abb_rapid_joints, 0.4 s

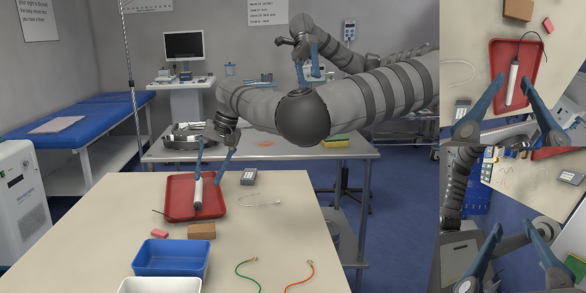R joints 68 25 -43 88 -112 126 145, 481 -25 326, -39 65 -65, 68 -27 -68, 50. L joints 72 49 -77 92 -151 99 -42, 639 341 97, 31 16 -94, 77 54 35, 40. Camera 77 1056 492, 55 -77 -32, -82 -57 -5
T_ROB_R: MoveAbsJ [68.2,24.6,-42.6,88.2,-112.0,126.3,145.2], vmax, fine, tool0;
T_ROB_R: g_MoveTo 49.8;
T_ROB_L: MoveAbsJ [72.1,49.0,-77.4,91.6,-151.1,98.6,-42.5], vmax, fine, tool0;
T_ROB_L: g_MoveTo 39.8;

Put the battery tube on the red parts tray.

T_ROB_R: MoveAbsJ [68.2,24.6,-42.7,88.2,-112.0,126.3,145.2], vmax, fine, tool0;
T_ROB_L: MoveAbsJ [71.5,56.8,-76.2,108.4,-154.8,99.5,-34.7], vmax, fine, tool0;
